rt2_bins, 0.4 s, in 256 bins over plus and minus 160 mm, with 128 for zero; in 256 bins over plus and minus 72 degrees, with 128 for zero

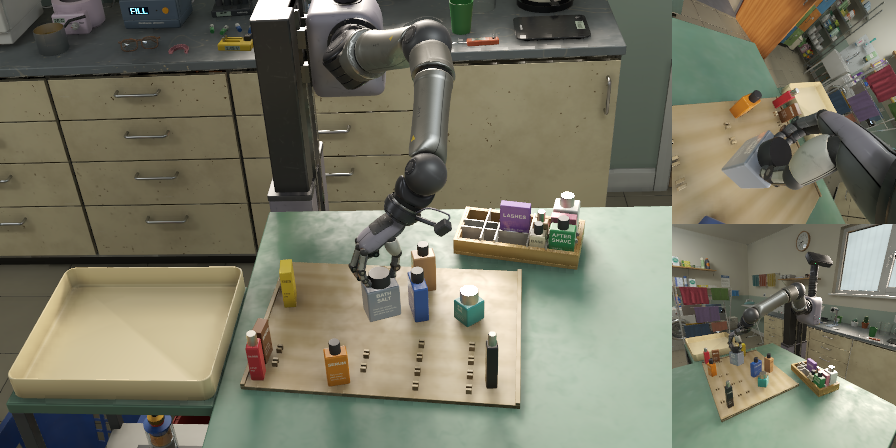R 146 -680 156, 0 0 -100, -93 -36 0, 33, tips 12 15 104, 20 61 105, 5 61 106, -8 35 51. Base. Camera 268 -1876 1102, -13 81 -57, 99 10 -8

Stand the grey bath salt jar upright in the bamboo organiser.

0 135 138 179 128 129 125 197 128 128 128 128 128 128 128 128 128 128 128 128 128 128 128
